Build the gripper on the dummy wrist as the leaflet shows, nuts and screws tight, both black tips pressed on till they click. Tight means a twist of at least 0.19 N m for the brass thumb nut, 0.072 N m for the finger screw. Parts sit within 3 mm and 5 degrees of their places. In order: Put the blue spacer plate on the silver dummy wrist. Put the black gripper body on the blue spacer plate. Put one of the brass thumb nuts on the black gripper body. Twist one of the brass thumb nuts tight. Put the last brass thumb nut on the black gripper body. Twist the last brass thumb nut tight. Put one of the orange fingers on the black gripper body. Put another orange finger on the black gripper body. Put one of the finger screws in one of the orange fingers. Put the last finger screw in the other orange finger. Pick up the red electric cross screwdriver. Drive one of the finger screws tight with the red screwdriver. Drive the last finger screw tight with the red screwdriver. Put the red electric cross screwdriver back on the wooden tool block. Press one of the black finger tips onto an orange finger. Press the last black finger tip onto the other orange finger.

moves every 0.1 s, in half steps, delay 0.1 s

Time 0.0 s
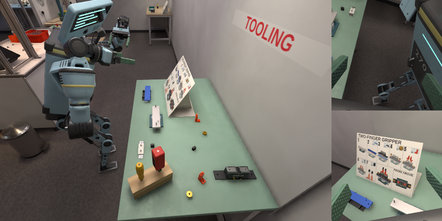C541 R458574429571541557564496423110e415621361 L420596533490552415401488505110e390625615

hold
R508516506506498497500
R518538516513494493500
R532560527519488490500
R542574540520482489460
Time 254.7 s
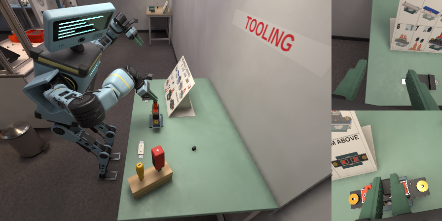C541 R491637428563578505505502400012e436590353 L459603560564577494491500400058e383605613

R501502501
R497500503
hold
R497500503
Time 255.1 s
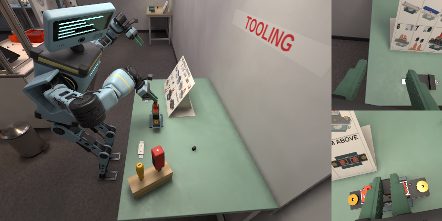C541 R492637428563578504505501400012e436590353 L459604560564577494491500400058e383605613

R496500501
hold
R496500499
hold
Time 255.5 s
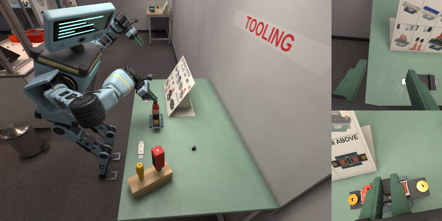C541 R491637428563577504505502400012e436591353 L459604560564577494491500400058e383605613

R497500497
R500500497
hold
R501500499
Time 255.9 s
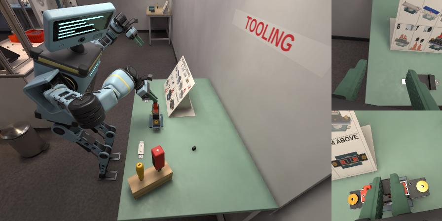C541 R491637428563578505505502400012e435591352 L459604560564577494491500400058e383605613

R503500500
hold
R501500501
R500500503
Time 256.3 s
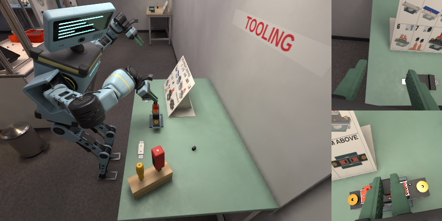C541 R492637428563578505505502400012e436591352 L459604560564577494491500400058e383605613

R499500501
R497500500
hold
hold
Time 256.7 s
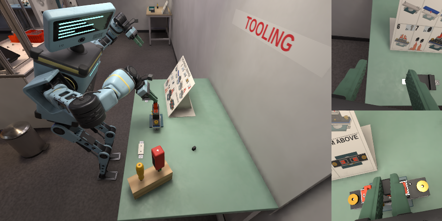C541 R491637428563578505505502400012e436591353 L459604560564577494491500400058e383605613

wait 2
R500502500
R500506500500502500500
R500510500
R500510500
R500510500
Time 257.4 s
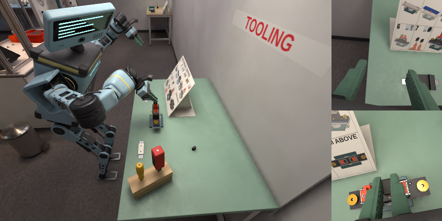C541 R491639428563578504504502400012e436592353 L459604560564577494491500400058e383605613

R500512500
R500516500
R499518499
R500500500500500503500
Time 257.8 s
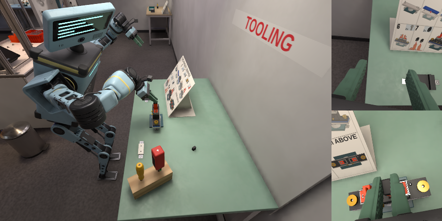C541 R491639428564577504504502400012e436592353 L458603560564577494491500400058e383605613

hold
hold
hold
hold
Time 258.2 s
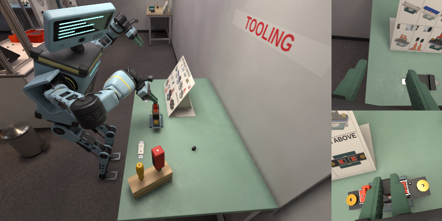C541 R492639428563578504504502400012e436592353 L459604560564577494491500400058e383605613

hold
R499502501
R499506501500500500500
R499510501
R499514501
R499520501
R499524501
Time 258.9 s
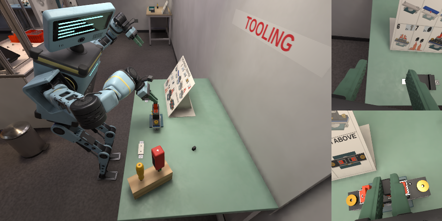C541 R492639428563577504504501400012e436592353 L459603560564577494491500400058e383605613

R499530501
R499534501
R499538501
R503502500500500503500
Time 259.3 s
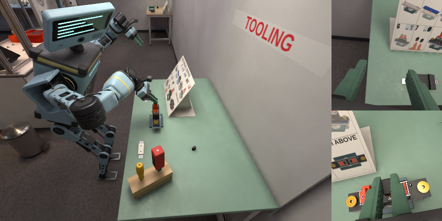C541 R492639428565576504504502400012e436593353 L458603560564577494491500400058e383605613

R501502501500500506500
hold
hold
hold
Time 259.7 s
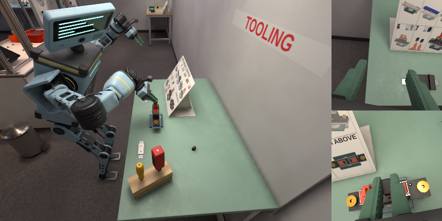C541 R492639428564577504504502400012e436593353 L459603560564577494491500400058e383605613

hold
R499500501499498504500
R499498501
hold
R499496501501500501500
